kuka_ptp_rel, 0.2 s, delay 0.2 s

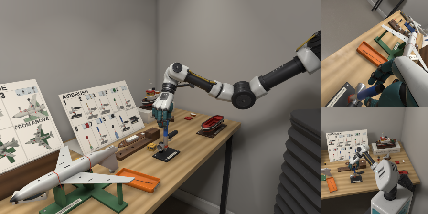R joints 43 22 71 53 -98 -60, 571 -311 154, 0 0 -100, 47 88 1, 22, tips 15 28 124, 24 65 125, 6 66 125, -10 40 66, -21 39 60. Torso joints 399. Base. Camera 641 625 538, -5 -95 -31, -100 5 0

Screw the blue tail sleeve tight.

PTP_REL {A1 0.04, A2 -0.02, A3 -0.08, A4 -0.03, A5 0.01, A6 -0.03}
GRIP(14.0)
SET_thumb({thumb_x 0.7, thumb_y 4.4, thumb_z 0.0})
SET_index({index_x 0.0, index_y -3.8, index_z 0.0})
SET_middle({middle_x 0.0, middle_y -5.1, middle_z 0.0})
